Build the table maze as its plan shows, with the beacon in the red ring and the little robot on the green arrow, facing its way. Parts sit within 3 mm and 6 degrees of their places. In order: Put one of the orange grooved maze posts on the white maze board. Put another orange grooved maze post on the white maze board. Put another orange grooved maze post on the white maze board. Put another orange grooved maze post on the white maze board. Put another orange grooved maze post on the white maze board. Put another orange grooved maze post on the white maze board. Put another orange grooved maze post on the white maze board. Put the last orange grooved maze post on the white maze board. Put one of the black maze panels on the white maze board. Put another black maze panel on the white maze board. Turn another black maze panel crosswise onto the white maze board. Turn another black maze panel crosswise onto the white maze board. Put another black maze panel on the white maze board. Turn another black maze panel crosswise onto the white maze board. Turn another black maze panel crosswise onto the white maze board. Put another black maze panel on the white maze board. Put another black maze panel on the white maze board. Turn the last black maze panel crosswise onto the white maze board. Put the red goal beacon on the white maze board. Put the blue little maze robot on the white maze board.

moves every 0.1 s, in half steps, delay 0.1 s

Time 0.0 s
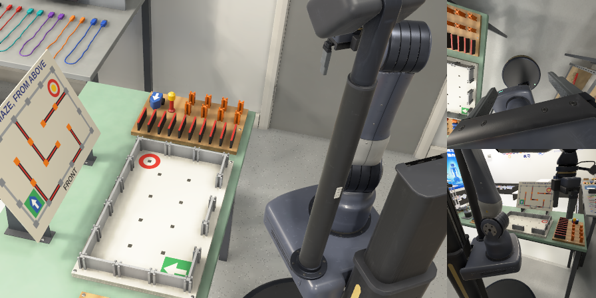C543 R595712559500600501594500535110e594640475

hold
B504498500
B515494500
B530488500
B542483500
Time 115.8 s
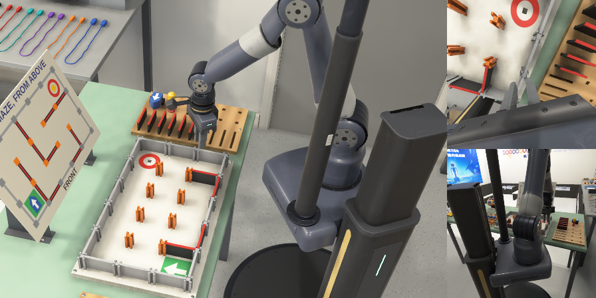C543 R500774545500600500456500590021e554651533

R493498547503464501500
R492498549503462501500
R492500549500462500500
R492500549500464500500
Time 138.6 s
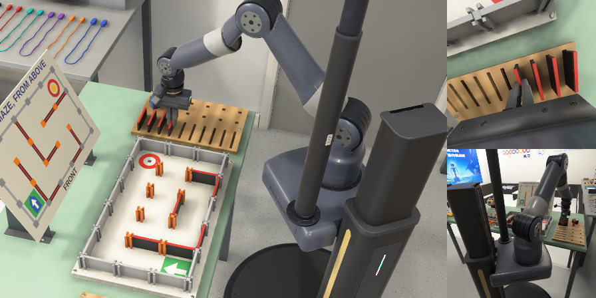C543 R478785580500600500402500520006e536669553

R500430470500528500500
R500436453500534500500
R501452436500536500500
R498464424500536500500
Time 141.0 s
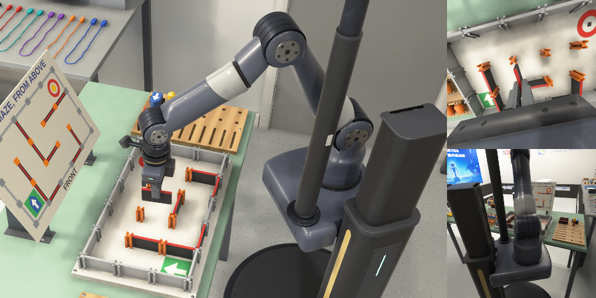C543 R474769484499600500517500598006e540661505

R502504495500504500500
hold
hold
hold
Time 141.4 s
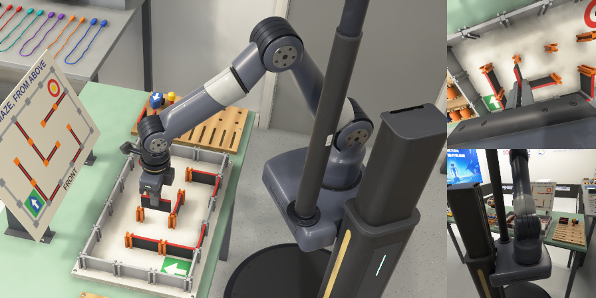C543 R474770482499600500521500598006e540661504

hold
R502498504
hold
R502498504
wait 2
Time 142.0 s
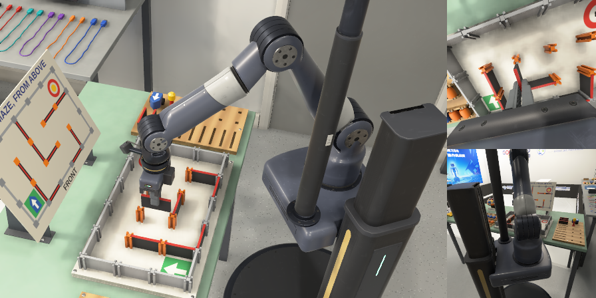C543 R474770483499600500521500598006e540661505

hold
R501508502
R501516502
R501520502
R503522501
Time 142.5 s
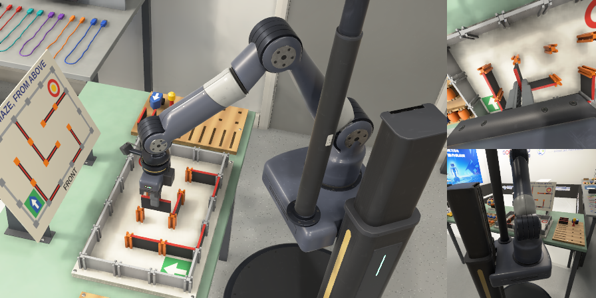C543 R474773483499600500521500598006e538663504

R503532501
R502542499
R500542500
R501534502
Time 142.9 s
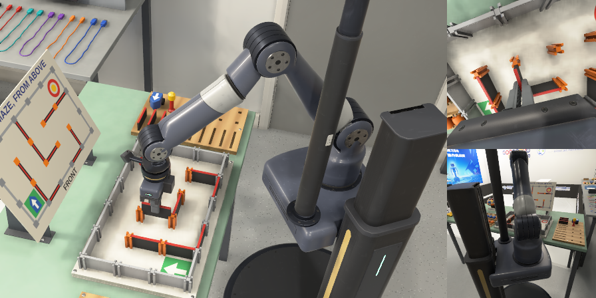C543 R474779483499600500521500598006e536665503

R501522502
R503512501
hold
hold
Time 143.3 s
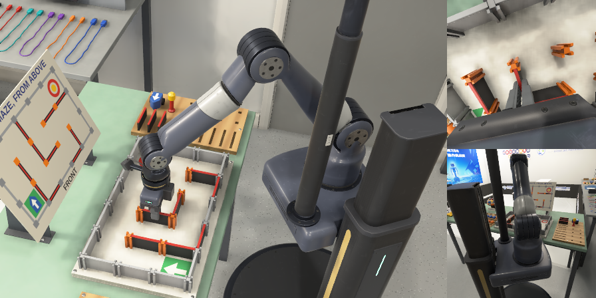C543 R474785483499600500521500598006e533668502

R503502501500500500515
hold
hold
hold
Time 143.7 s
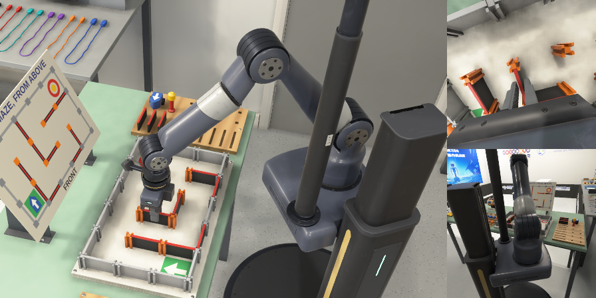C543 R474785483499600500521500598021e533668502

R501496502
R501484502
R501468502500498500500
R501450506500492500500
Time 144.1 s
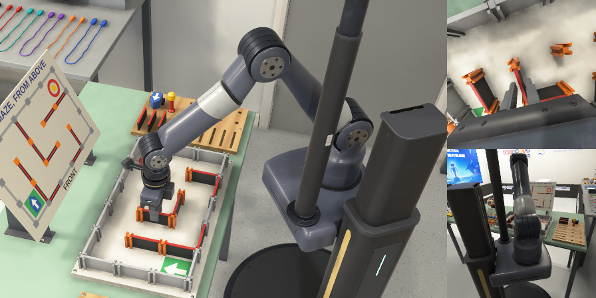C543 R474782483499600500520500598021e534666503

R500440518500486500500
R499450546500476500500
R500470572500466500500
R498486587500462500500
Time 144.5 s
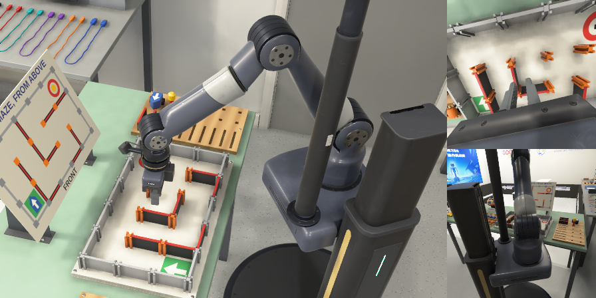C543 R473772492499600500502500600021e539661509

R498494587500464500500
R499498589500464500500
R499500589500462500500
R498498591502462499500
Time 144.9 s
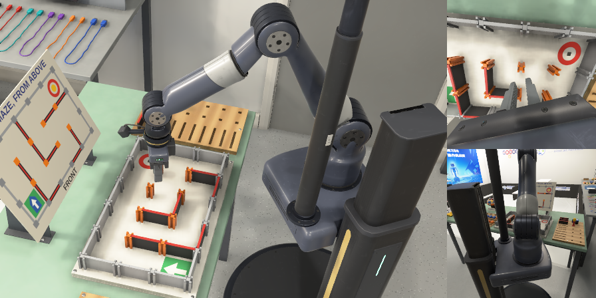C543 R473772511499600499474501597021e539660518

R499498589502462499500
R498498587500462500500
R498500587500464500500
R499500589502464499500
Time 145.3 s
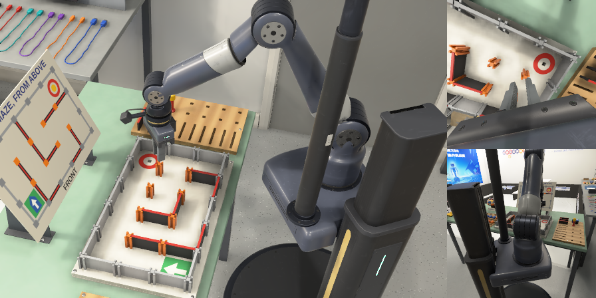C543 R472771531500600499448501586021e539660527

R499498589503462501500
R498498587501462502500
R498498587500464500500
R498500587500464500500
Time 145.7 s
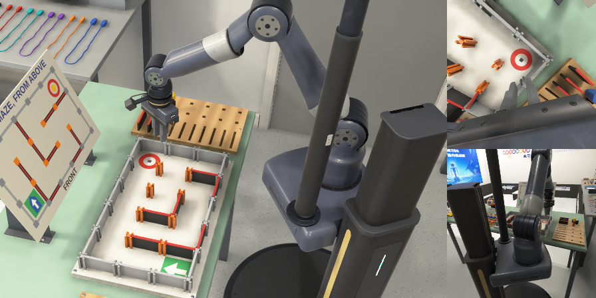C543 R471771548499600499429500570021e538661534

R498500587501462502500
R500500586503462501500
R498502587502462499500
R497514585500464500500
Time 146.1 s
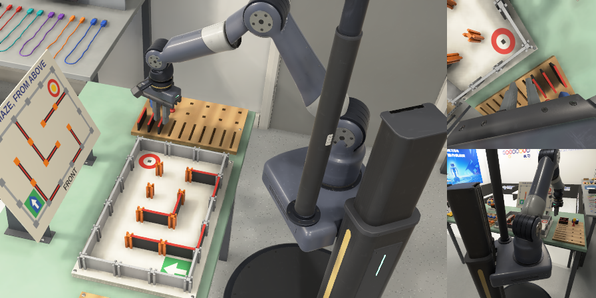C543 R470772569500600500410500544021e536665545

R498526578501464502500
R500534556501468502500
R501538531500476500500
R501524511500488500500
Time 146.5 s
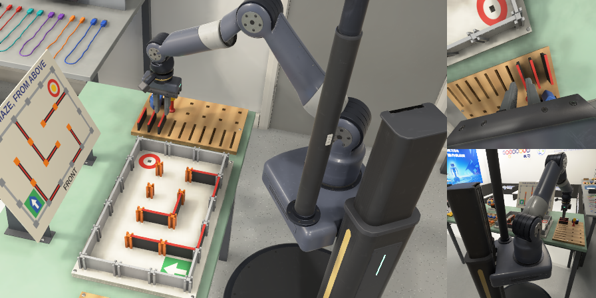C543 R470779582500600499402500522021e533672553

hold
R504498498
hold
hold
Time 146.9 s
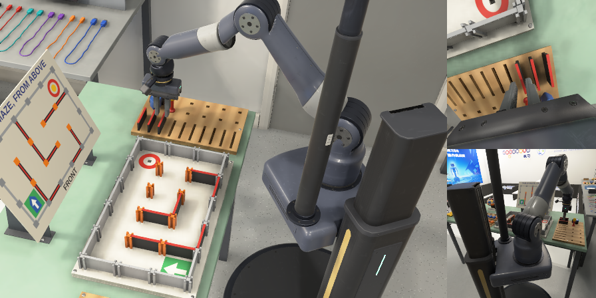C543 R470780582500600500402500521021e533672553

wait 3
R503498496
hold
R502498499
hold
R502510499
R502530499
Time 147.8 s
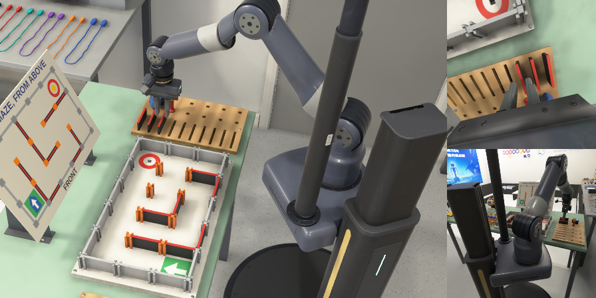C543 R470780582500600500402500521021e532673553

R502538499
R503530501
R503518501
R502506499
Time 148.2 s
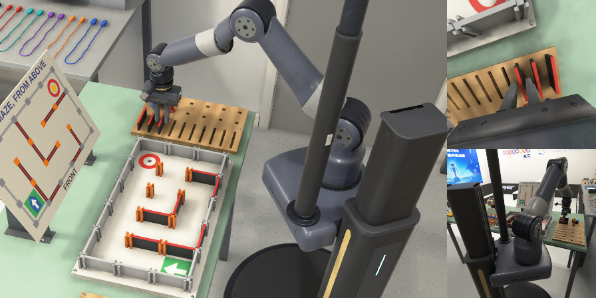C543 R470788582500600499402500521021e530676554

R502500499
R502498499503500501480
hold
R502498499500500500500
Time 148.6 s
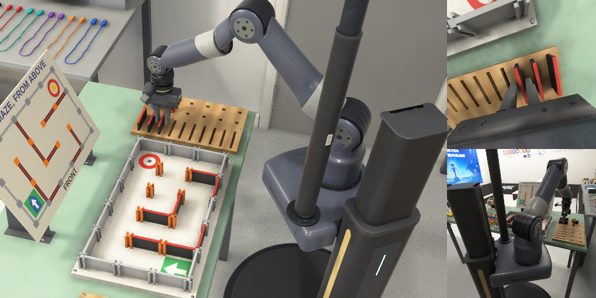C543 R470788582499600501402499521016e530676554

hold
hold
hold
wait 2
R502478499
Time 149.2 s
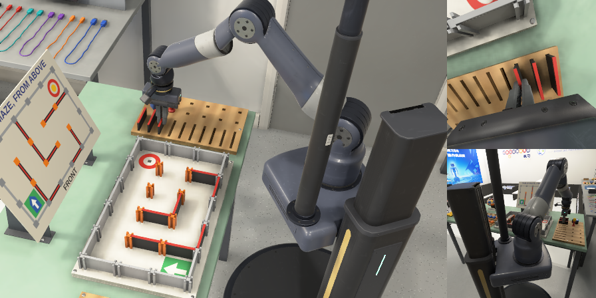C543 R470788582500600500402499521006e530676554

R503454496
R502430483
R503422462
R502428436
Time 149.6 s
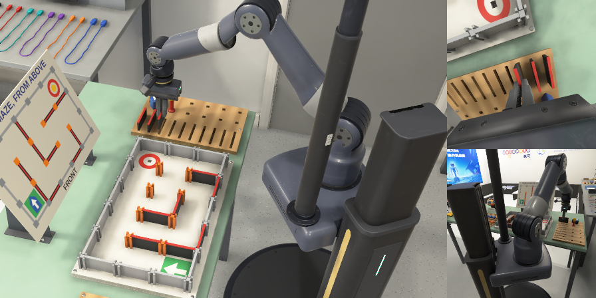C543 R470775578499600500402499521006e535669550

R502444413
R502464400
R502480397
R502490395
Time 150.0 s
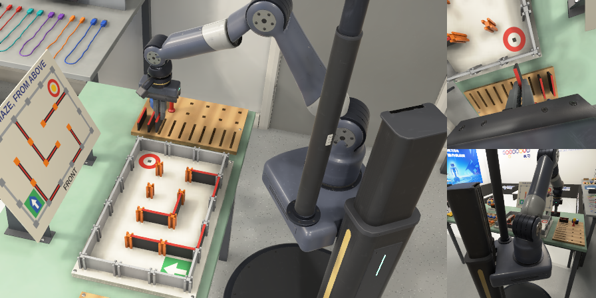C543 R470767558499600501402499521006e539661539

R502494393
R503498394
R502500395
R502500395
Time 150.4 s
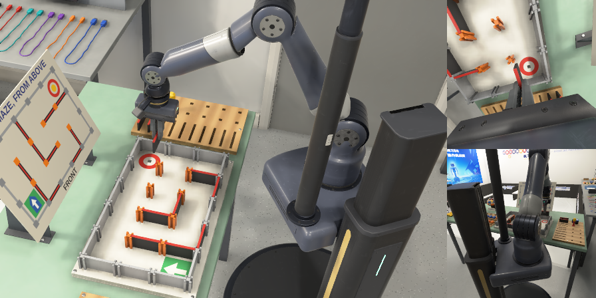C543 R470766534500600501402500521006e540659528

R501504402
R502514427
R502522456
R501514481
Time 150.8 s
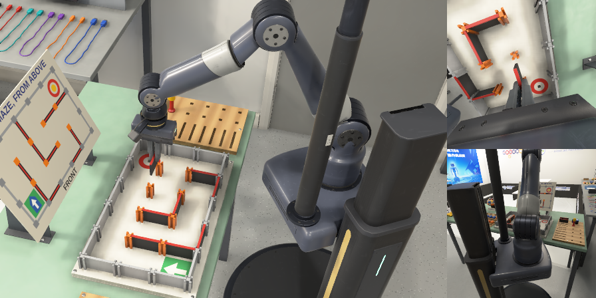C543 R470769518500600500402500521006e538660521

R502504495
hold
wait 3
R502500504
hold
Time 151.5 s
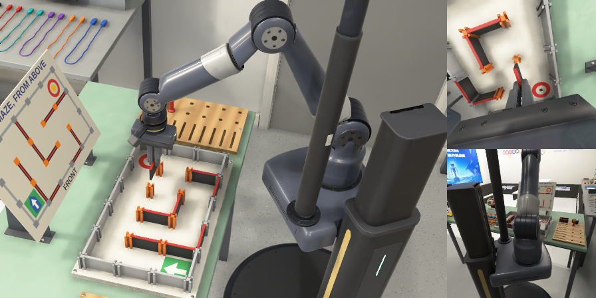C543 R470770517500600500402500521006e538660521

hold
hold
R500506500
R500516500
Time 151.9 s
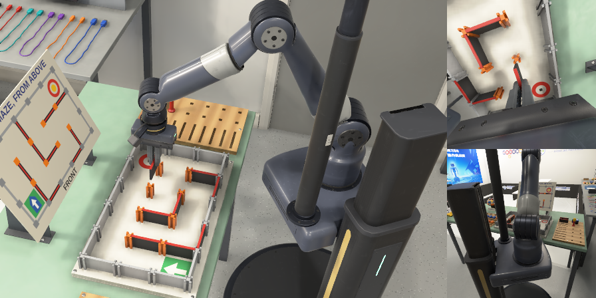C543 R470771518500600500402500521006e538661521

R501520502
R503522501
R503532501
R502544499
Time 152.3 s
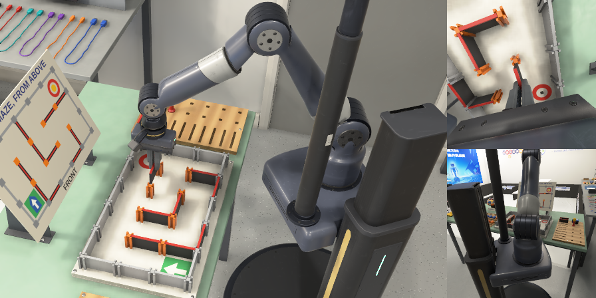C543 R470777518500600500402500521006e535663521

R500542500
R503532501
R503520501
R503512501
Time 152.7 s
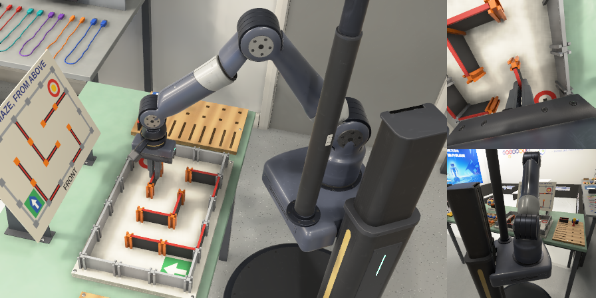C543 R470784518500600500402500521006e532666520

R500506500
hold
hold
R503502501498498501515
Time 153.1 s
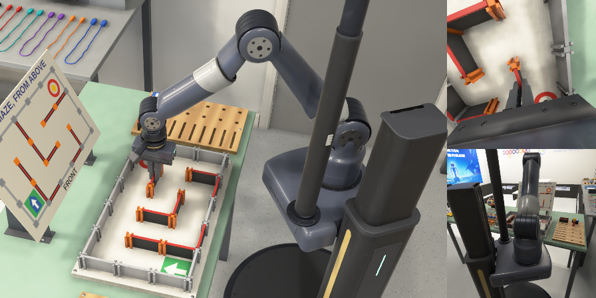C543 R470785518500600500402500521006e531667520

hold
hold
hold
R502490499
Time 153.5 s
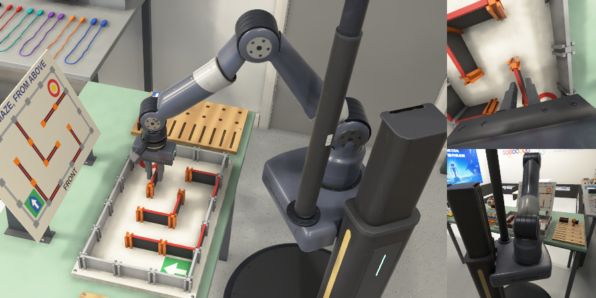C543 R470785518500600500402500520021e531667521

R500478500
R501464502
R502452508
R499454528
